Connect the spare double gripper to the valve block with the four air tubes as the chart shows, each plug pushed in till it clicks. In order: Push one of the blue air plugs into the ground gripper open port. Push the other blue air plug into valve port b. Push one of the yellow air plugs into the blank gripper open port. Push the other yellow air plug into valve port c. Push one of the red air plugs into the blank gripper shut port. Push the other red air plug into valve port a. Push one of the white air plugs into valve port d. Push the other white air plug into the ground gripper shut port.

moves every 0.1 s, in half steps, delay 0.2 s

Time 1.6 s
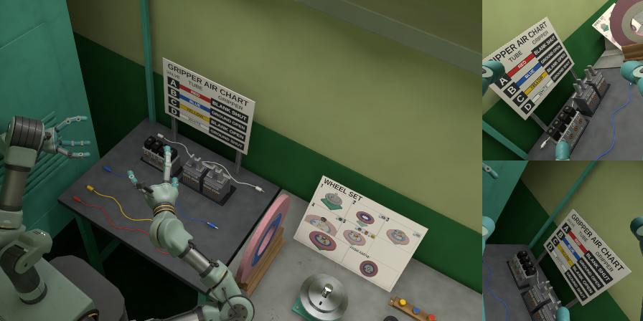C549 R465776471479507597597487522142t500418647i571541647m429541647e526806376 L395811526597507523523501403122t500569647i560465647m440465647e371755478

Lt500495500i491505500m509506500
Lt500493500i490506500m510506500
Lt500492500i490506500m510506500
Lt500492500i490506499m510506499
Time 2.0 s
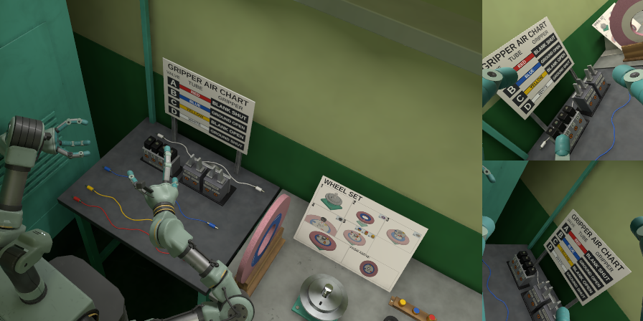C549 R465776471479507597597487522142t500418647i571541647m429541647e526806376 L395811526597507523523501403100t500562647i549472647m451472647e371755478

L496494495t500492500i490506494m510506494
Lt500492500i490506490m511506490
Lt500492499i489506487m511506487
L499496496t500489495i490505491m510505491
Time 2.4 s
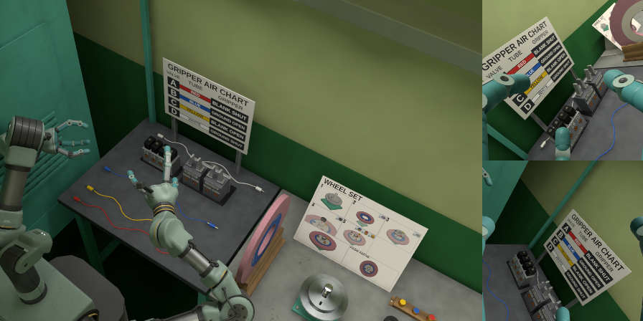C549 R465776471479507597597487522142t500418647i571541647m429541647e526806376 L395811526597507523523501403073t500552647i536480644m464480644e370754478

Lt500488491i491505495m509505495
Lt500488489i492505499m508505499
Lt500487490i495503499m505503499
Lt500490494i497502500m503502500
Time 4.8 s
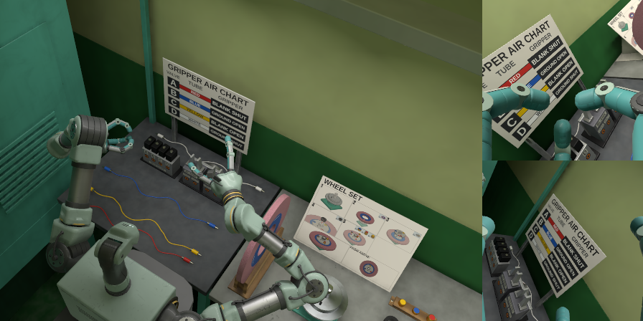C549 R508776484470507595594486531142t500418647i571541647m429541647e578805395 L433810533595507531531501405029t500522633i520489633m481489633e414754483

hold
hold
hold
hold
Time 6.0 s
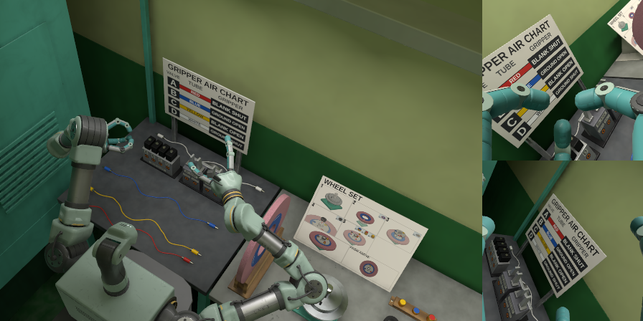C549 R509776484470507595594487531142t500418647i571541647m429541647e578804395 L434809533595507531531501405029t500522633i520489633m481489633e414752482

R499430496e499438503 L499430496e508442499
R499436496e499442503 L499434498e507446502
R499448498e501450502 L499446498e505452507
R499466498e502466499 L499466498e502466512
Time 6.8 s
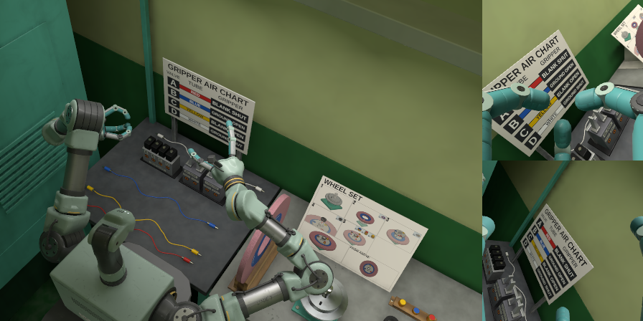C549 R509760484470507595594487531142t500418647i571541647m429541647e578789395 L434794533595508531531501405029t500522633i520489633m481489633e414738483

hold
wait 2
L496498495501500502500
L488502490501502508500
L479506482500504517500e515500499
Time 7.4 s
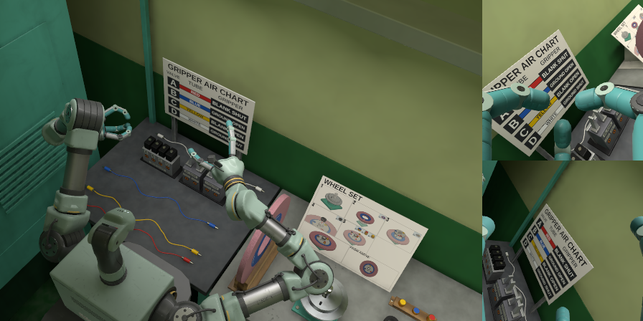C549 R509760484470507595594487531142t500418647i571541647m429541647e578789395 L434794533595507531531501405029t500522633i520489633m481489633e414738483

L464512473502504527500e519500495
L452514462501506538500e527500492
L437516451500508545500e530498489
L426512440498510552500e533496486
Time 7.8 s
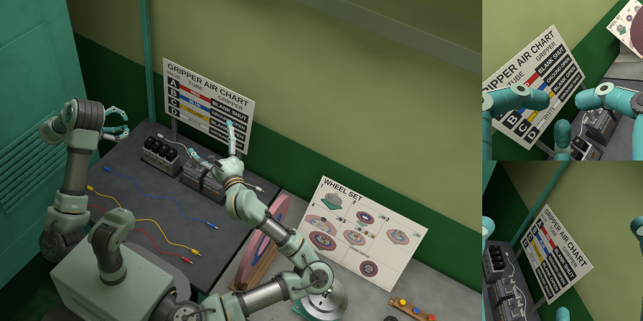C549 R509760484470507595594487531142t500418647i571541647m429541647e578789395 L431796530594517530529505404029t500522633i520489633m481489633e416737482

L413508428496510557500e536494482
L405500418495508562500e539492479
L401492407491508563500e541492478
L400480396489506562500e542492476
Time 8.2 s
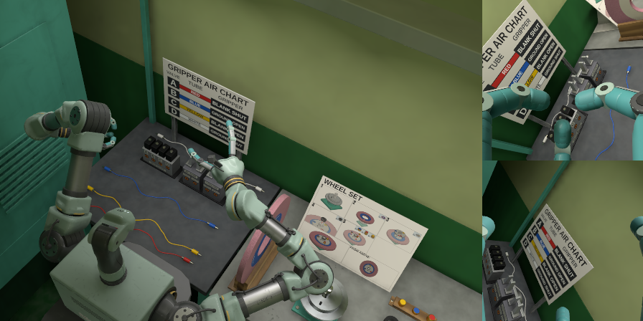C549 R509760484470507595594487531142t500418647i571541647m429541647e578789395 L418799521587543525522511403029t500522633i520489633m481489633e420735478

L404470386486506561500e544494475
L411460380485504557500e543496473
L420454376483502553500e543496473
L433450378481500547500e541498472
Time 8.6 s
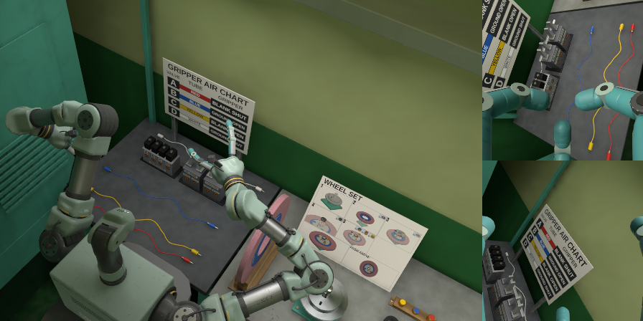C549 R509760484470507595594487531142t500418647i571541647m429541647e578789395 L402797504567571519515512402029t500522633i520489633m481489633e427733474

L446448383483498540500e540498475
L460452391483496534500e536500476
L471456404484496527500e531500480
L481464420487496522500e526502484
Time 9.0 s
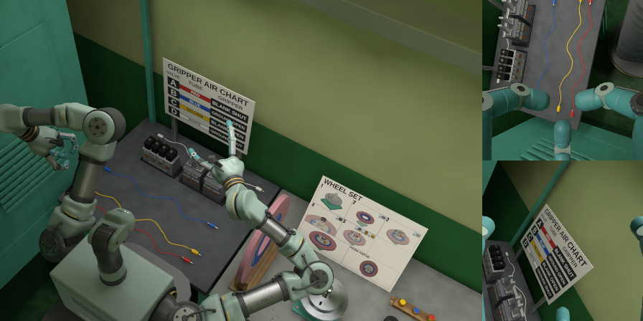C549 R509760484470507595594487531142t500418647i571541647m429541647e578789395 L391790485547588512513507401029t500522633i520489633m481489633e433732469

L486472439490498514500e520502490
L492482460495498508500
hold
L497496491
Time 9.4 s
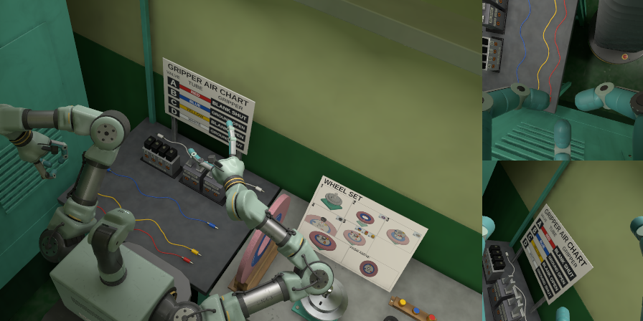C549 R509760484470507595594487531142t500418647i571541647m429541647e578789395 L388784472535593508515502401029t500522633i520489633m481489633e436732467

hold
hold
hold
hold
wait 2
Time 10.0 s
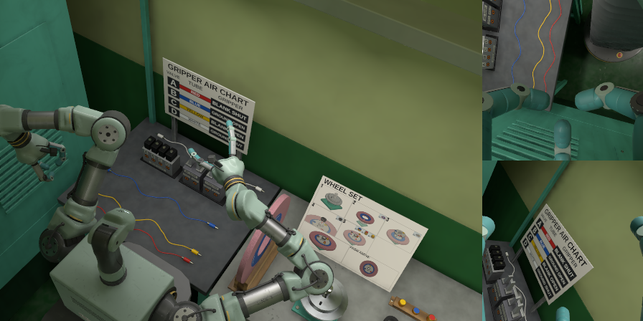C549 R509760484470507595594487531142t500418647i571541647m429541647e578789395 L387784471535594507516502401029t500522633i520489633m481489633e436732466

L496498495501500502500
L491496493
L487494488501498504500
L482492485501496504500e493506511
L478490480502494506500e493508515
L475488477502492506500e491508521
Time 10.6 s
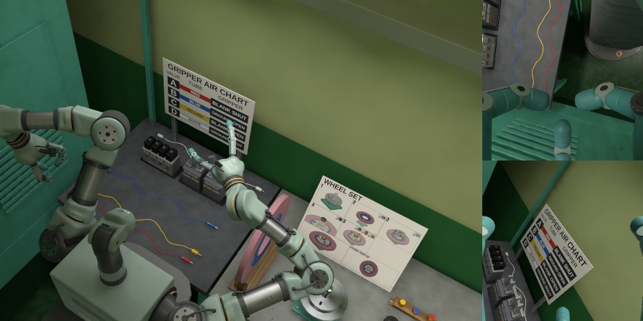C549 R509760484470507595594487531142t500418647i571541647m429541647e578789395 L386783470533594508516502401029t500522633i520489633m481489633e435732466

L471486474501490508500e488506519
L469486469501488508500e484506521
L467484463502488510500e482508521
L468482459502488512500e479508523
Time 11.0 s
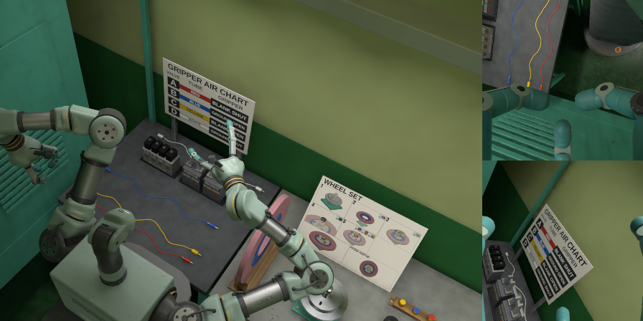C549 R509760484470507595594487531142t500418647i571541647m429541647e578789395 L382782466529595510521504402029t500522633i520489633m481489633e432732469

L468480454501488515500e479510525
L470478449501486515500e478510527
L471478445499484515500e474512529
L476476441498482518500e473514529
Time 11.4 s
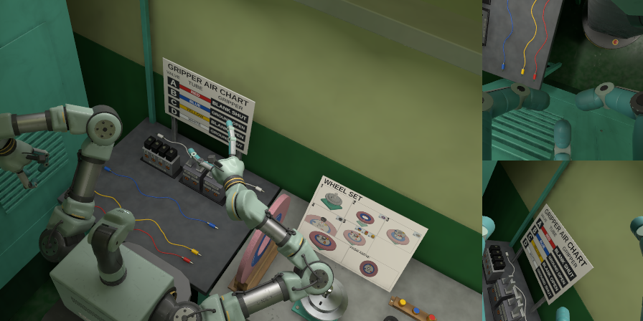C549 R509760484470507595594487531142t500418647i571541647m429541647e578789395 L376779459521597513528507404029t500522633i520489633m481489633e428733473

L479474437496482518500e471516532
L486472435495480521500e469518533
L492470433495480521500e468518533
L500470432493480522500e468520533
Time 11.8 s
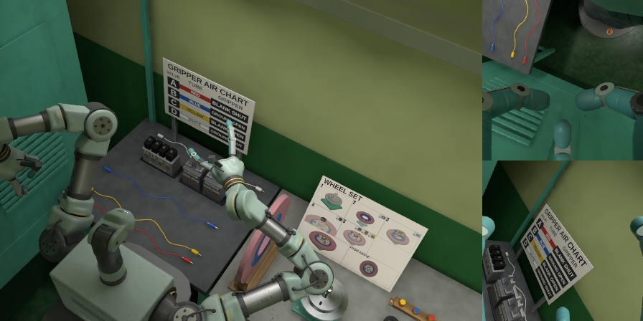C549 R509760484470507595594487531142t500418647i571541647m429541647e578789395 L373775450510599514537509407029t500522633i520489633m481489633e423735477

L509468433491478522500e466522534
L519468435489478523500e465524537
L526468439488476524500e465526537
L536470442486476525500e463528537
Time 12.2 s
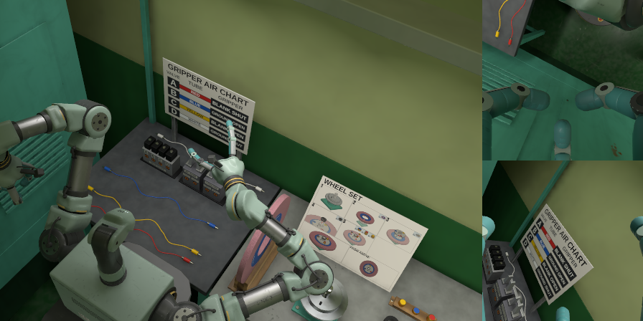C549 R509760484470507595594487531142t500418647i571541647m429541647e578789395 L373770439495599510546511412029t500522633i520489633m481489633e417737482

L544472447484476525500e461532538
L554474455482476526500e460534536
L561476464479476525500e458536537
L569480474477474524500e458538537
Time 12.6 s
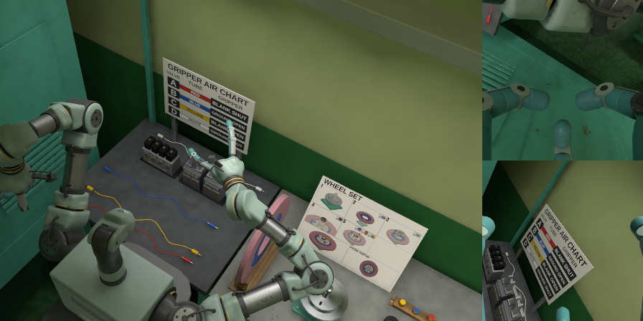C549 R509760484470507595594487531142t500418647i571541647m429541647e578789395 L380766430480598500556512418029t500522633i520489633m481489633e410741487

L573484484477474524500e458540535
L576490491474476522500e456538531
L577494495473480521500e457536527
L578498499470482517500e455530521
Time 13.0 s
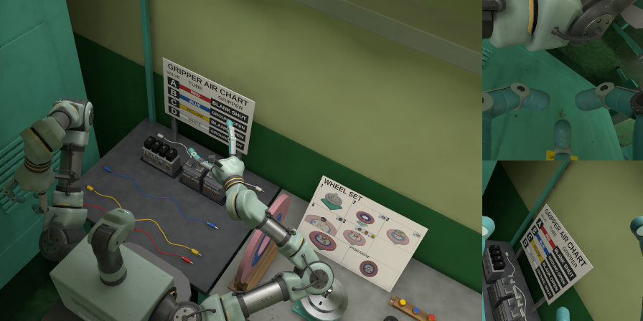C549 R509760484470507595594487531142t500418647i571541647m429541647e578789395 L391763427467593484565511425029t500522633i520489633m481489633e402747492

L579502500469486514500e454524515
L579506507467486510500e454522513
L578510514468488506500e455520510
L575516523467486504500e454520509
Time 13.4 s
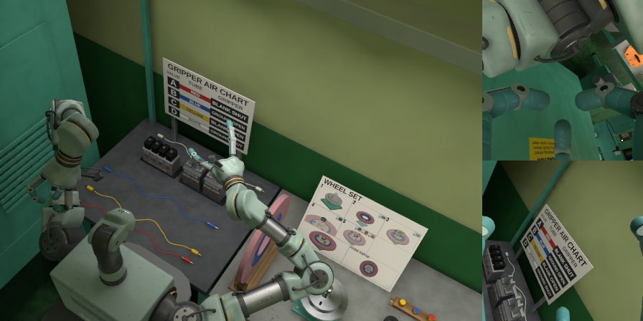C549 R509760484470507595594487531142t500418647i571541647m429541647e578789395 L404763427460585466571505430029t500522633i520489633m481489633e395750495

L571522531468486501500e454522509
L566528540468486499500e453522507
L562534545469484497500e453522505
L556538547470484494500e455522504
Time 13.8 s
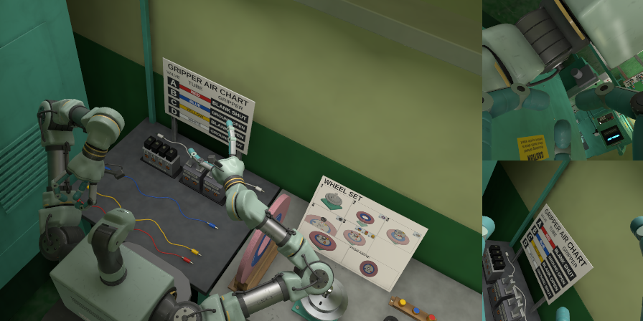C549 R509760484470507595594487531142t500418647i571541647m429541647e578789395 L416766431462576448576494436029t500522633i520489633m481489633e387753496

L550540550473484491500e456520501
L543542548474486486500e457518499
L540542549477486483500e458514496
L533542550478486480500e460514496
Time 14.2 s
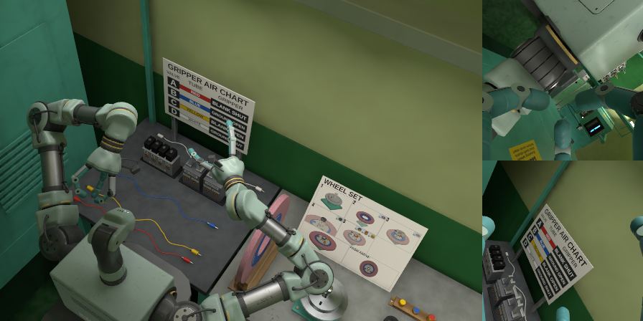C549 R509760484470507595594487531142t500418647i571541647m429541647e578789395 L425772439470567432581481445029t500522633i520489633m481489633e380756496

L529542549482486479500e462512495
L523544549483486478500e464512494
L518544549486486480500e466512494
L514544548487486481500e467512493
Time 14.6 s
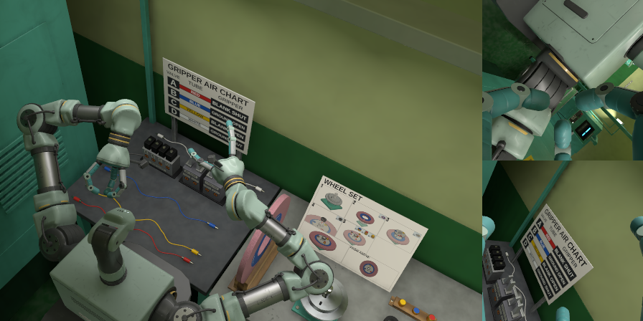C549 R509760484470507595594487531142t500418647i571541647m429541647e578789395 L431779447482561423582466454029t500522633i520489633m481489633e373758495

L509544546489488483500e470512494
L505542543491488482500e473512495
L502542540494488483500e475512495
L501540538494488483500e477512496
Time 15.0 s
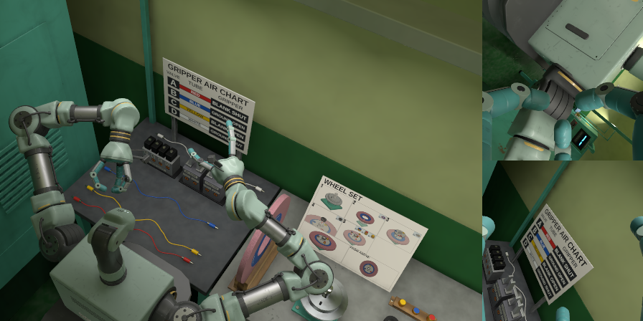C549 R509760484470507595594487531142t500418647i571541647m429541647e578789395 L433786455494556418581454463029t500522633i520489633m481489633e367760494

L497536533494490485500e481510494
L496532529495492487500e482510496
L496530525496492489500e486508497
L495526521498492490500e489508498
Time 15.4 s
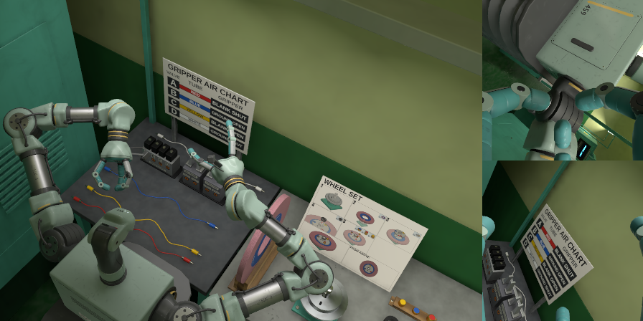C549 R509760484470507595594487531142t500418647i571541647m429541647e578789395 L433793461504553415578446470029t500522633i520489633m481489633e363762492

L495522517499494492500e491506499
L497518514500496494500e494504500
L497514510e498502501
L498508505499498498500e501502502
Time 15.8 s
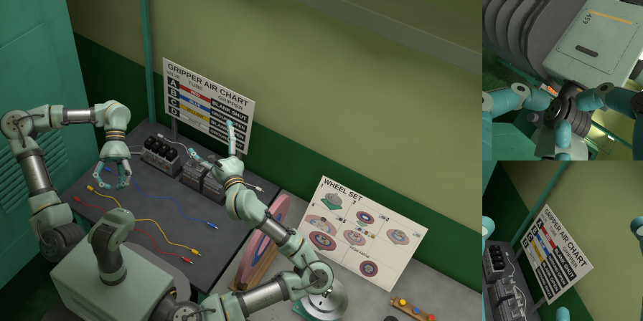C549 R509760484470507595594487531142t500418647i571541647m429541647e578789395 L433797465510552415577441473029t500522633i520489633m481489633e360764492

L498504501e501502502
hold
hold
hold
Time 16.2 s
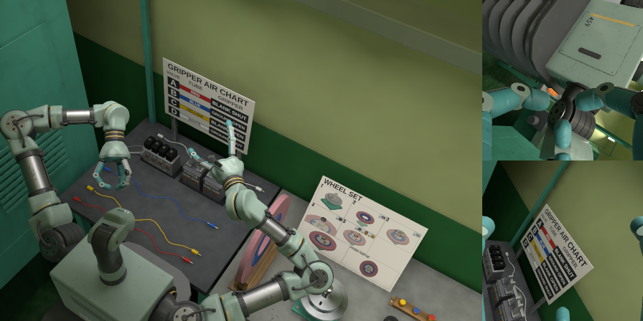C549 R509760484470507595594487531142t500418647i571541647m429541647e578789395 L433798466511551415576441474029t500522633i520489633m481489633e360764492

L510510503504498499500e508510510
L521524509506496498500e513524519
L540552521511494494500e523542532
L556574530514492493500
L570596540518490491500
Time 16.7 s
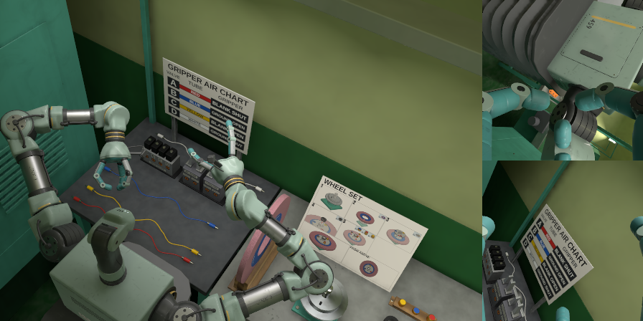C549 R509760484470507595594487531142t500418647i571541647m429541647e578789395 L434801467512553416576441474029t500522633i520489633m481489633e361767494

L578606544520488490500
L581610547522486490500
L581612547523486487500e561526533
L581612547523486487500
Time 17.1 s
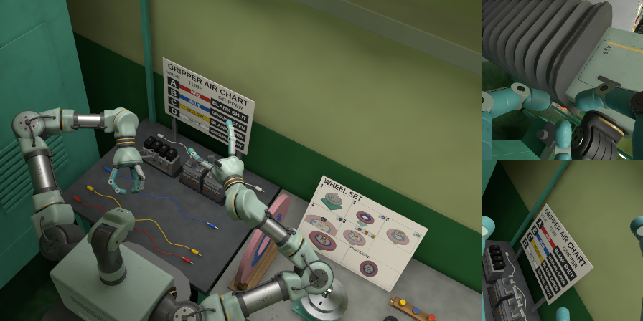C549 R509760484470507595594487530142t500418647i571541647m429541647e578789395 L446816474519559422575440472029t500522633i520489633m481489633e368773500

L581612547523486487500
L583612546524486489500
L583612546524486489500
L583614546524488489500e570546527
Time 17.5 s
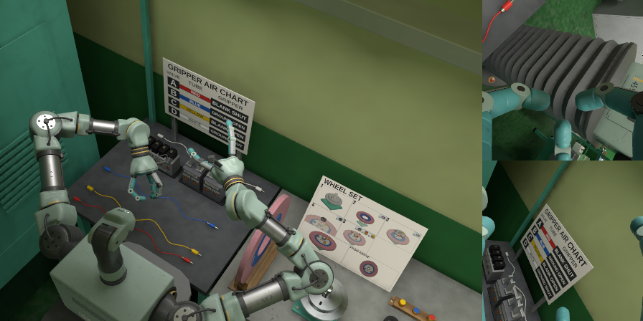C549 R509760484470507595594487531142t500418647i571541647m429541647e578789395 L459835482528567431573438470029t500522633i520489633m481489633e378778505

L582614548524486489500e571550525
L582614548524486489500e572556522
L581614547524486489500e571558518
L581612547523486487500e576566516
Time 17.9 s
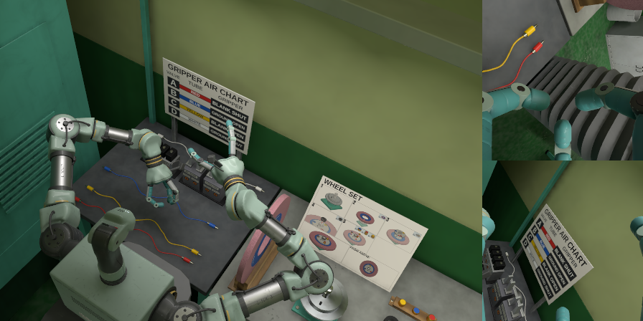C549 R509760484470507595594487530142t500418647i571541647m429541647e578789395 L473854490537573442572438468029t500522633i520489633m481489633e389785509

L581612547523488487500
L582612548523486487500
L581612547524486489500
L579606545522486490500
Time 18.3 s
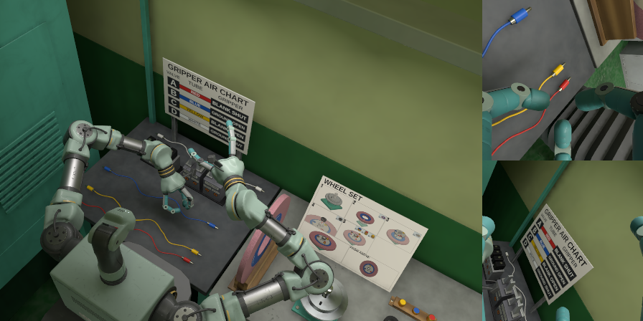C549 R509760484470507595594487530142t500418647i571541647m429541647e578789395 L486873498545576454570438465029t500522633i520489633m481489633e400796511

L571598542520488490500
L555576533516490492500
L538554522512494493500
L521528511
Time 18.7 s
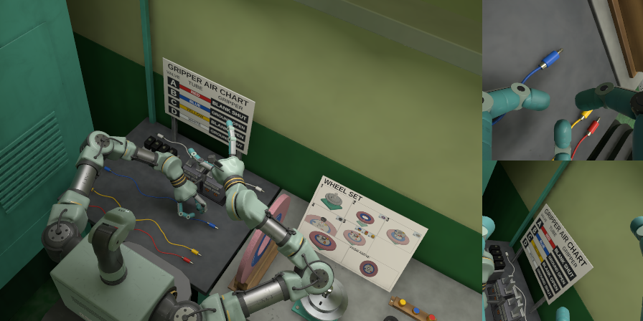C549 R509760484470507595594487530142t500418647i571541647m429541647e578789395 L499890506552578465569438463029t500522633i520489633m481489633e411808511

L510512503506498498500
hold
L497498499
L497496499
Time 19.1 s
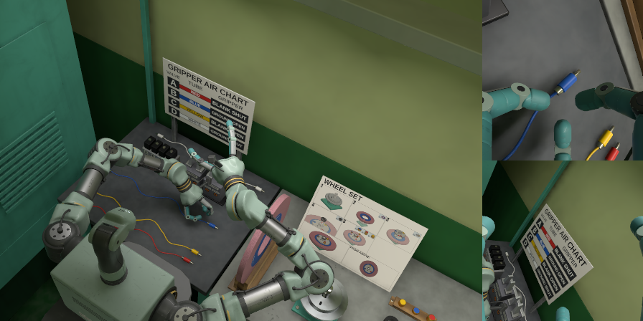C549 R509760484470507595594487531142t500418647i571541647m429541647e578789395 L503896509554579470569438462029t500522633i520489633m481489633e413811510

hold
hold
L502504495
L507512491
L516524486
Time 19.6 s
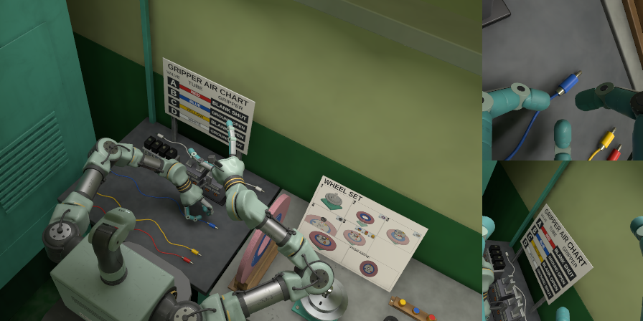C549 R509760484470507595594487531142t500418647i571541647m429541647e578789395 L503896509554579470569438461029t500522633i520489633m481489633e413811510

L521532482498502501500
L523538481
L522538479
L517530483
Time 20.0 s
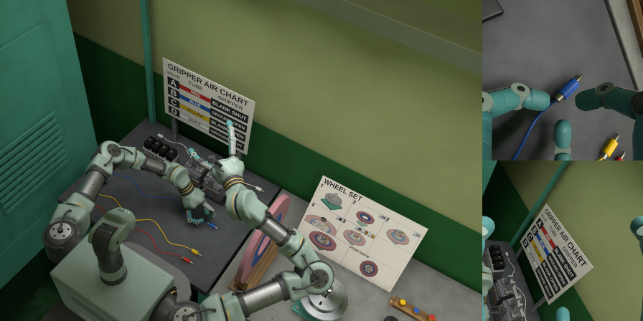C549 R509760484470507595594487530142t500418647i571541647m429541647e578789395 L506901506554579469569438462029t500522633i520489633m481489633e417815509

L512520487
L505510492
hold
hold
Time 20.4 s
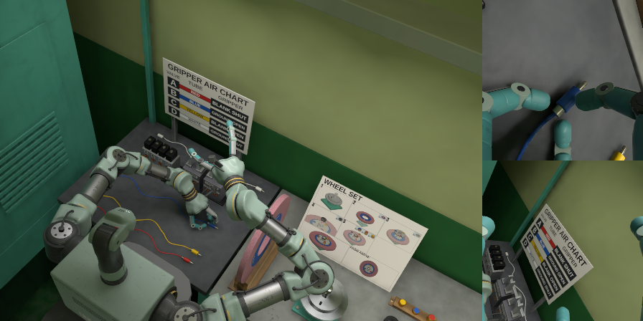C549 R509760484470507595594487531142t500418647i571541647m429541647e578789395 L509905505554579469569438461028t500522633i519489633m481489633e420819508

Li499500500
Li499499500
hold
Lt500495500i495502500m504502500
hold
L498502494m505502500
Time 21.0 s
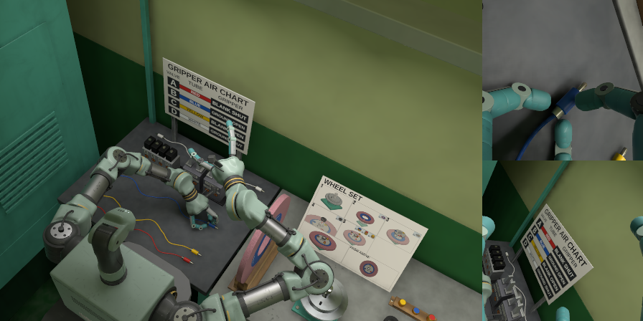C549 R509760484470507595594487531142t500418647i571541647m429541647e578789395 L509905505553579470569439461026t500521633i519490633m481490633e420819508

Lt500496500i495502500m505502500
Lt500496500m505502500
Lt500496500i496502500m505502500
Lt500499500i495502500m505502500
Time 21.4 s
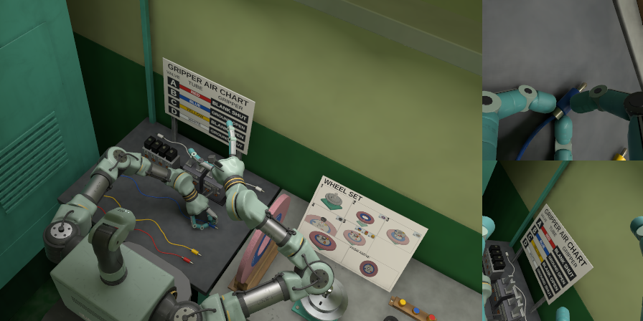C549 R509760484470507595594487531142t500418647i571541647m429541647e578789395 L509906504553579469569438461014t500515633i513493632m487493632e420819508

Lt500501500m500499500
Lt500499499i497501498m503501498
Lt500496497i494502495m505502496
Lm506503496
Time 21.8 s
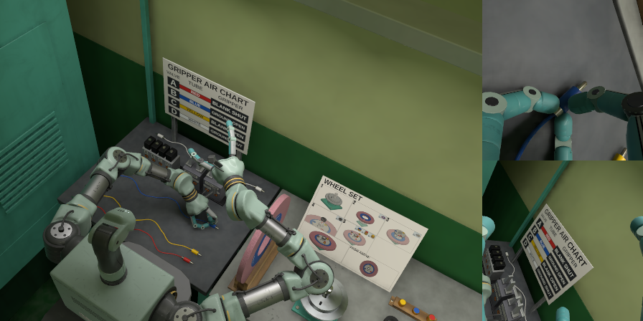C549 R509760484470507595594487531142t500418647i571541647m429541647e578789395 L509906504554579469569438461011t500515633i511495634m488494633e420819508

L499500496t500496498i494502496m507503496
Li493503495
Lm508503495
Lt500497500i492503494m509503494
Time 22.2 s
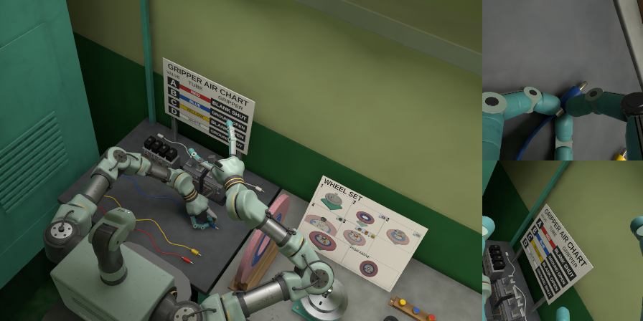C549 R509760484470507595594487531142t500418647i571541647m429541647e578789395 L509906504553579469569438461009t500512630i511495632m488495633e420819508

hold
Li491503494
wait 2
L499484496
L497466499500498500500
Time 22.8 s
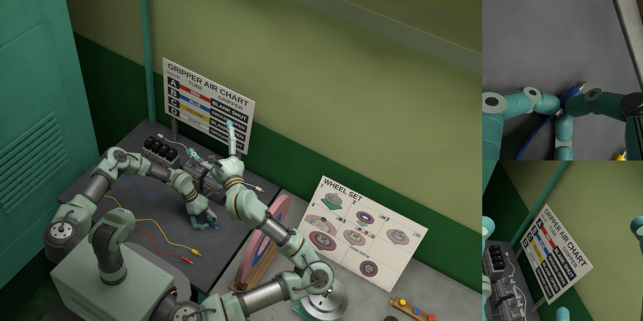C549 R509760484470507595594487531142t500418647i571541647m429541647e578789395 L509906504554579469569438461008t500512631i511494633m488495633e420819508

L491446505501482497500
L483436513502464495500t500501501i493502495m508502495e473422514
L476444515504446492500e483402513
L474458516503440490500m508501495e507392502
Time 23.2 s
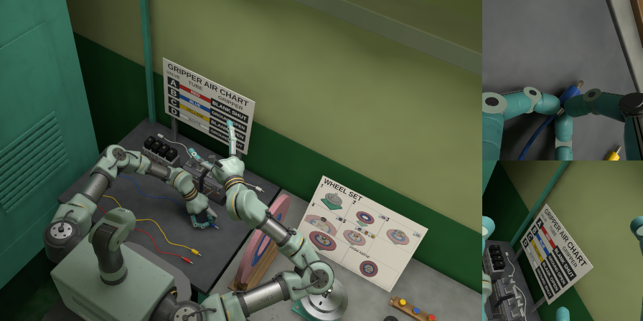C549 R510760484470507595594487531142t500418647i571541647m429541647e578789395 L509901505555579472570438464008t500511631i511494633m489495633e418813509

L477474513501448491500i492502495
L483482511500460494500t500499500i491502494m509502494
L490488508500472494500e517464494
L492492507500478496500t500500501i492501495m508501495e506488498
